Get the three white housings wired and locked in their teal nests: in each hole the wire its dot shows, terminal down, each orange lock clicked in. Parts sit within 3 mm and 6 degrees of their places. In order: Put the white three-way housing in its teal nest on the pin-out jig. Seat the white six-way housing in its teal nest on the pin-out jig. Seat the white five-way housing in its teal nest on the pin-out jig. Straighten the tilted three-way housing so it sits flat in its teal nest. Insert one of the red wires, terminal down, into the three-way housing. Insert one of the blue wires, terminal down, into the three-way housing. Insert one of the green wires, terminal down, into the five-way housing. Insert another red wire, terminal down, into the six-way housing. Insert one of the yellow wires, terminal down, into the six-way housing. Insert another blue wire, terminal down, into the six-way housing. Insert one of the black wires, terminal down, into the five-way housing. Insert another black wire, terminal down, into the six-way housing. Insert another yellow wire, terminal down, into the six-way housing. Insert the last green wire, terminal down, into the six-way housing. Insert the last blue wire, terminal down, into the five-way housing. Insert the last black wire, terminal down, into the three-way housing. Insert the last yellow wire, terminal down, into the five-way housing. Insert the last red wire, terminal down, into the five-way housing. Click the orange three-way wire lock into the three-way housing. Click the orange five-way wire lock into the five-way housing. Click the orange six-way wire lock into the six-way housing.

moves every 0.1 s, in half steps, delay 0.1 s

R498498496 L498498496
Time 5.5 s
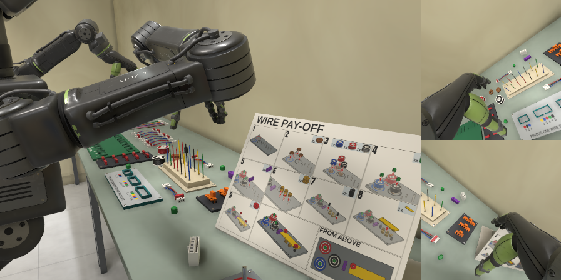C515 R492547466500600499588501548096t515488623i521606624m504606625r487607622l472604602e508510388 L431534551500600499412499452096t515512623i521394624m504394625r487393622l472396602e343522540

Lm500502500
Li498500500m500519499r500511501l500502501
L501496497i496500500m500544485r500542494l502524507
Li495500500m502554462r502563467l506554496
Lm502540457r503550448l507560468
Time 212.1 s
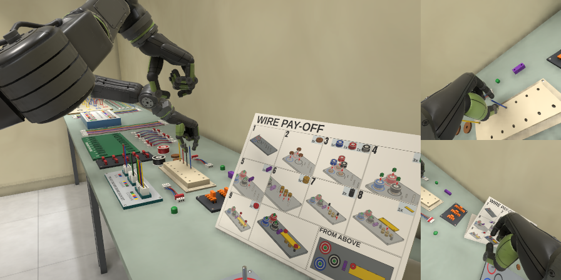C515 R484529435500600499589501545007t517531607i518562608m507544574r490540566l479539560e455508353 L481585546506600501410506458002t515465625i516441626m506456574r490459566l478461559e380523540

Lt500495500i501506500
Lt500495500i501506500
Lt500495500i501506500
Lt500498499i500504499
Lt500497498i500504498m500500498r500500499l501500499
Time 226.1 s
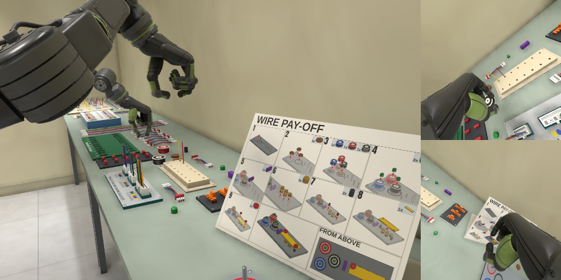C515 R484529436500600499589501545007t517531607i518562608m507544574r490540566l479539560e455508353 L442572558502600500409501458006t515468624i515438626m506456574r491460566l479461559e340516553

L597498542504500494500
L582502538502500495500
L563506528502500495500e569510478
L546514522e553512481
L532520515
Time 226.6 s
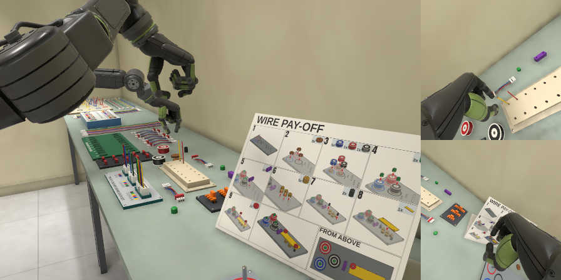C515 R484529436500600499589501545007t517531607i518562608m507544574r490540566l479539560e455508353 L466575569506600501409506458006t515468624i515438626m506456574r491460566l479461559e365518547

L518532508
L506540504
L501540502
L498530501
L497514499
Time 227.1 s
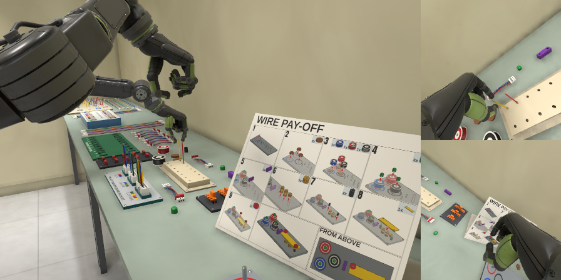C515 R484529436500600499589501545007t517531607i518562608m507544574r490540566l479539560e455508353 L469585570506600502409506458006t515468624i515438626m506456574r491460566l479461559e369524546

hold
hold
L499500498t500496500i501506500
hold
Lt500495500i501506500
Lt500496500i500506500
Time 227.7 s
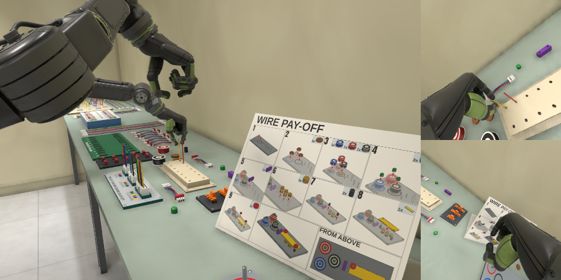C515 R484529436500600499589501545007t517531607i518562608m507544574r490540566l479539560e455508353 L470586570506600502410506458000t515464624i516444626m506456574r491460566l479461559e370525546

Lt500496500i500506500
Lt500496500
L497498499t501498499i501504499
Lt501497499i501504499m500501498r499500499l500500499
L497494499r499500498l500500498
